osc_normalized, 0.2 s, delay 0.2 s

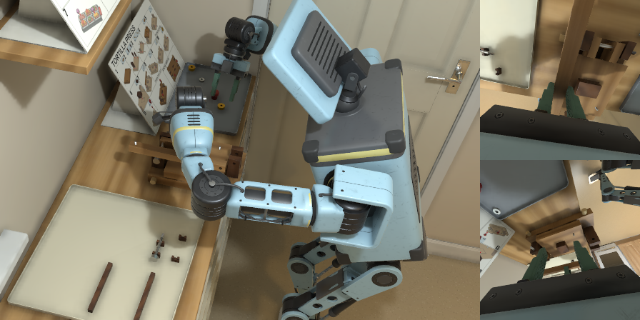R 451 -228 192, 10 48 -87, -98 19 -1, 52. L 510 20 147, 0 1 -100, -2 -100 -1, 23. Base. Camera 266 1234 1380, 5 -71 -71, -98 -17 10

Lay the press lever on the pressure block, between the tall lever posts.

[0.000, 0.000, 0.000, 0.000, 0.000, 0.000, 0.06, -0.072, -0.163, -0.012, -0.006, 0.012, 0.007, 1.00, 0.000, 0.000, 0.000]
